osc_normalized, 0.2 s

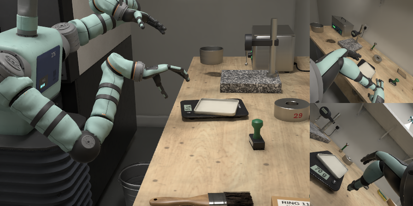R 531 24 118, 62 11 -77, 77 11 63, 76, tips 12 -5 104, 17 83 106, 4 83 106. L 445 130 289, 67 -60 -44, -56 -79 24, 81, tips 13 10 103, 18 -89 104, 3 -89 105. Camera 718 -1306 528, -18 93 -33, 98 18 -4

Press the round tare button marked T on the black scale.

[-0.160, -0.096, 0.114, 0.000, 0.000, 0.000, -1.00, 0.000, -0.007, 0.001, 0.000, 0.017, -0.006, 0.000, 0.007, 0.000, 0.000, 0.000, 0.000, 0.000, 0.000, 0.000, -1.00, 0.000, 0.000, 0.000, 0.000, 0.000, 0.000, 0.000, 0.000, 0.000]
